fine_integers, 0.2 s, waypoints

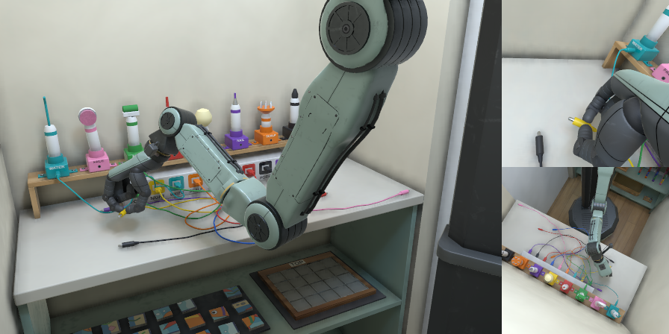R 663 -13 54, -6 23 -97, 97 24 0, 0, tips 23 44 128, 25 67 130, 8 55 76, -13 52 67. Base. Camera -127 633 533, 51 -79 -35, -84 -54 -2
66327,-1283,5416,-18105,-23157,-2153,0,2299,4404,12765,2486,6724,13032,787,5453,7561,-1342,5240,6657,0,0,0

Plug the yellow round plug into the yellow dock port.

64958,-6532,9404,-22597,-19152,-1528,31,2502,6004,11869,2786,5222,12039,789,5399,7554,-1337,5059,6791,21,0,-6
